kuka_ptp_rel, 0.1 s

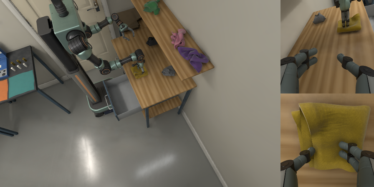R joints 12 0 85 0 -97 -94, 485 -234 825, 0 1 -100, -7 100 1, 53, tips 0 -36 146, 12 34 146, -12 34 146. L joints 3 3 103 52 -79 3, 507 80 960, 35 -74 -57, -92 -17 -34, 44, tips 0 31 145, 12 -30 147, -12 -30 146. Torso joints 807. Base. Camera 226 -1108 2148, 11 43 -90, 93 -36 -6

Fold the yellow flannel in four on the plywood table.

R: PTP_REL {A1 -0.16, A2 0.05, A3 0.30, A4 0.04, A5 -0.14, A6 -0.01}
R: GRIP(49.1)
R: SET_thumb({thumb_x 0.0, thumb_y 4.2, thumb_z -0.2})
R: SET_index({index_x 0.0, index_y -4.3, index_z 0.3})
R: SET_middle({middle_x 0.0, middle_y -4.3, middle_z 0.3})
L: GRIP(44.4)
